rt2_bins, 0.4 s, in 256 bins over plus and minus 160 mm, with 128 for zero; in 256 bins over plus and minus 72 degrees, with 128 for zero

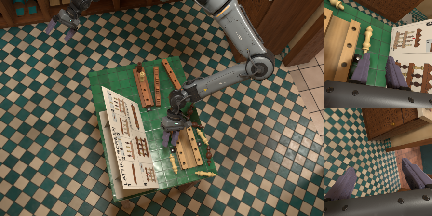R 350 -298 921, 76 -13 -64, 55 -40 73, 94. L 381 461 894, 59 40 -71, 78 -51 36, 34. Base. Camera 741 594 2156, -34 -20 -92, -66 75 8

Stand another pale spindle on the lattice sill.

0 128 128 128 128 128 128 0 149 167 117 152 151 133 163 128 128 128
